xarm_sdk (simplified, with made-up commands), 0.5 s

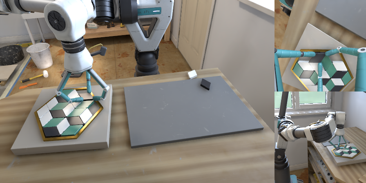R 504 -241 23, 0 0 -100, 100 2 0, 36, tips 0 -24 165, 22 12 166, -21 12 166. Base. Camera 994 -83 458, -77 1 -63, 5 100 -5
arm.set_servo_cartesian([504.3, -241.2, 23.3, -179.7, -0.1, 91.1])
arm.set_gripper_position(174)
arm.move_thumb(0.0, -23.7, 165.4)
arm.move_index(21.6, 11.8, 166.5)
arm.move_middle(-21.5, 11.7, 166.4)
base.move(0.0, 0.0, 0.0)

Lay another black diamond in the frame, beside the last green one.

arm.set_servo_cartesian([505.1, -241.8, 21.4, -179.8, -0.1, 91.1])
arm.set_gripper_position(217)
arm.move_thumb(0.0, -29.3, 167.3)
arm.move_index(26.1, 14.9, 167.5)
arm.move_middle(-26.0, 14.9, 167.4)
base.move(0.0, -0.1, 0.0)
